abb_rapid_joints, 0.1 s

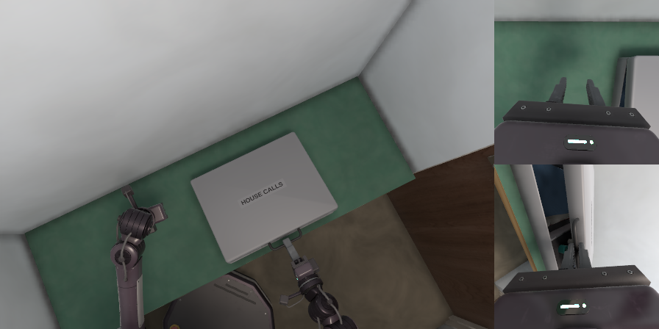R joints 67 55 -124 109 25 -8 -27, 473 -64 932, 58 70 -42, 27 32 91, 8. L joints -9 -5 24 123 -20 -104 39, 388 347 944, 13 12 -98, 70 -71 0, 39. Torso joints 829. Base. Camera 450 61 2110, 16 7 -98, 40 -91 0
T_ROB_R: MoveAbsJ [67.0,54.5,-124.0,108.7,24.7,-7.7,-27.0], vmax, fine, tool0;
T_ROB_R: g_MoveTo 7.6;
T_ROB_L: MoveAbsJ [-8.7,-5.2,23.6,122.8,-19.8,-103.7,39.4], vmax, fine, tool0;
T_ROB_L: g_MoveTo 38.8;
Set_torso [828.7];
Set_base [0.0,0.0,0.0];

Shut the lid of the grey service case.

T_ROB_R: MoveAbsJ [64.5,53.4,-124.0,105.9,26.4,-6.3,-27.4], vmax, fine, tool0;
T_ROB_R: g_MoveTo 4.7;
Set_base [0.2,-0.1,0.0];
